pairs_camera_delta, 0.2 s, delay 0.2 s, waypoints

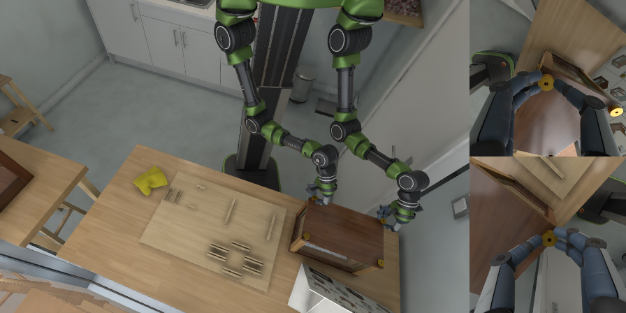R 349 177 1058, -6 55 83, -39 -78 49, 17, tips 0 -17 145, 12 17 146, -12 17 146. L 622 269 1019, -7 55 83, 5 84 -55, 17, tips 0 17 145, 12 -17 146, -12 -17 146. Base. Camera 2038, 6 -55 -83

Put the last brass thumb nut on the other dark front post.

R: position x=+0 y=+4 z=+5 rotation rx=-0.1 ry=+0.0 rz=+0.0 grip=-14 thumb thumb_x=+0 thumb_y=+7 thumb_z=-3 index index_x=+0 index_y=-6 index_z=-2 middle middle_x=+0 middle_y=-7 middle_z=-2 | L: position x=+0 y=+3 z=+5 rotation rx=+0.2 ry=-0.2 rz=+0.3 grip=-15 thumb thumb_x=+0 thumb_y=-8 thumb_z=-3 index index_x=+0 index_y=+7 index_z=-2 middle middle_x=+0 middle_y=+8 middle_z=-3 | base forward=+0 left=+0 turn_left=+0.1
